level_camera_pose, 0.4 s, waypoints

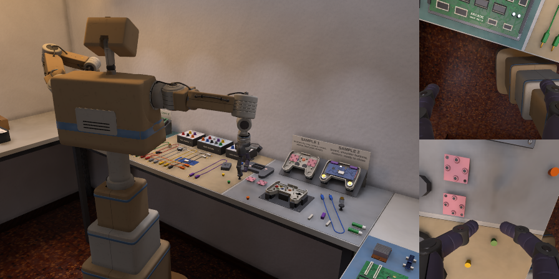R 153 717 1505, 2 100 0, -52 1 -86, 27, tips 0 -22 146, 0 22 147. L -605 591 1894, 0 100 0, 94 0 -34, 126, tips 0 75 146, 0 -74 147. Base. Camera 793, 0 35 94, 100 0 0
R538679626502600500448501414027t500500500i500500500 L349648723500600500594500466126t500500500i500500500 B500500500

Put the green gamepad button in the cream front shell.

R523687632501600500441500420027
